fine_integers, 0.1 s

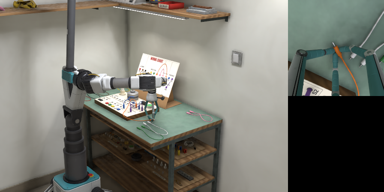R 485 -287 832, 0 0 -100, -100 -4 0, 9, tips 0 -10 198, 14 8 200, -7 2 199. Base. Camera -1127 -2284 1935, 57 74 -34, 79 -61 0
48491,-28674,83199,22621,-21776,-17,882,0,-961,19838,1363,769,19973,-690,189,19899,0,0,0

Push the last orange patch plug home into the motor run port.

48441,-28528,84257,23098,-21283,96,37,0,-362,19638,63,-31,19473,510,-211,19399,4,-7,-1
